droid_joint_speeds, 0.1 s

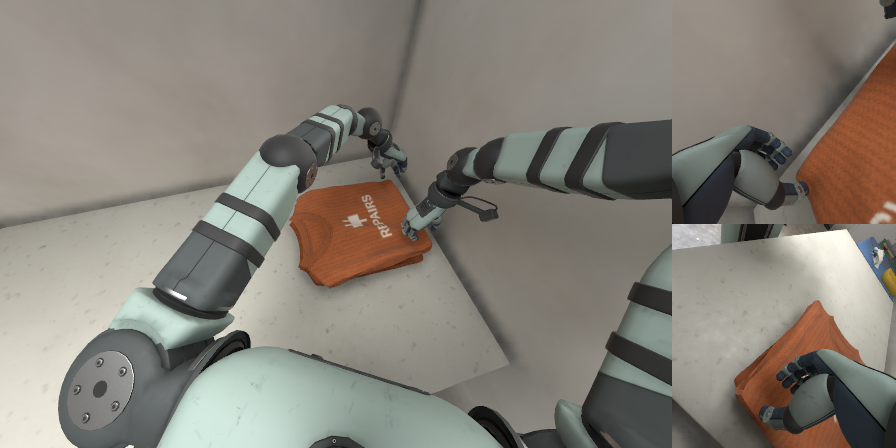R joints 137 7 22 99 7 -46 -113, 472 -122 120, 19 -32 -93, -47 80 -38, 36, tips 12 15 104, 18 63 105, 3 63 105, -11 64 102. L joints 106 -11 -2 36 -39 -36 -17, 659 -13 118, 0 2 -100, -50 87 2, 35, tips 12 -16 104, 18 -63 105, 3 -63 105, -11 -63 102. Torso joints 686. Base. Head 15 56. Camera 125 18 607, 54 14 -83, 26 -97 0

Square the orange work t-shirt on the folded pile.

[0.25, 0.03, 0.06, 0.12, 0.01, -0.13, 0.09, 0.52, -0.001, -0.016, 0.000, 0.000, 0.010, 0.000, 0.000, 0.010, 0.000, 0.000, 0.000, 0.000, 0.28, 0.03, -0.05, 0.26, -0.13, 0.02, 0.05, 0.52, -0.009, 0.013, 0.000, 0.000, -0.017, 0.000, 0.000, -0.017, 0.000, 0.000, -0.011, 0.000, -0.001, 0.000, 0.000, 0.00, 0.00, 0.00]
